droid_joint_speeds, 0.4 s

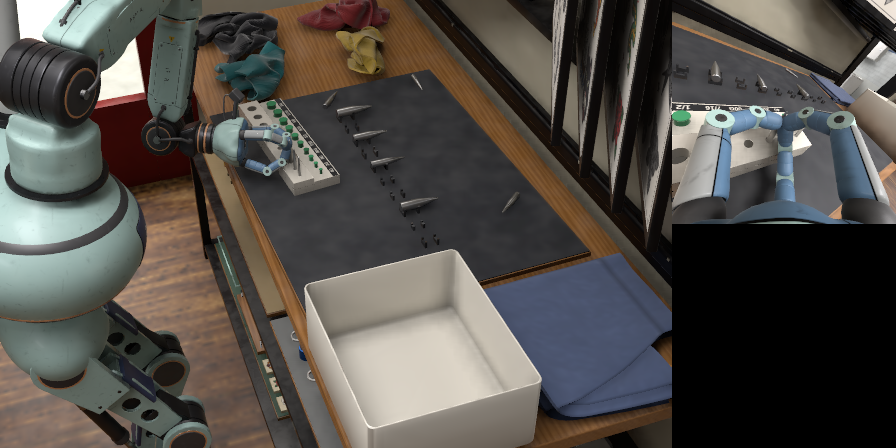R joints -45 70 123 74 -96 109, 388 111 78, 88 -47 -8, -48 -88 -5, 0, tips 0 -11 132, 6 3 132, -4 4 132. Torso joints 282. Base. Camera -45 -1430 1151, 25 74 -62, 94 -34 -3

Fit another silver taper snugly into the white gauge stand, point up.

[0.00, 0.00, 0.00, 0.00, 0.00, 0.00, 1.00, 0.000, -0.037, 0.025, 0.050, 0.030, 0.038, -0.051, 0.030, 0.039, 0.000, 0.000, 0.000, 0.000]
